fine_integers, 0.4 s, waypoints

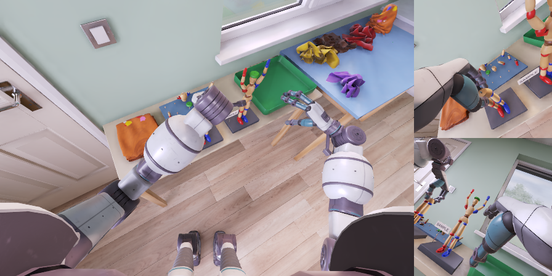R 591 -353 899, 56 66 -50, 33 38 87, 119, tips 21 -14 152, 30 130 154, 6 130 154. L 541 17 916, 1 2 -100, -91 -41 -2, 21, tips 21 -36 153, 34 -77 154, 8 -78 154. Base. Camera 122 0 1506, 48 0 -88, 1 -100 0
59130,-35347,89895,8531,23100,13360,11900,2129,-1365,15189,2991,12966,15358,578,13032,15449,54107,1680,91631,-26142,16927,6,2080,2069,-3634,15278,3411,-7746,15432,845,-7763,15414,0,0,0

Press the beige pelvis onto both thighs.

59197,-35334,89859,8536,23106,13358,11900,2125,-1353,15192,2996,12954,15362,572,13022,15453,54103,1771,90236,-26149,16932,84,604,2465,-6536,14273,3113,-6241,14928,841,-6456,14802,3,-9,1
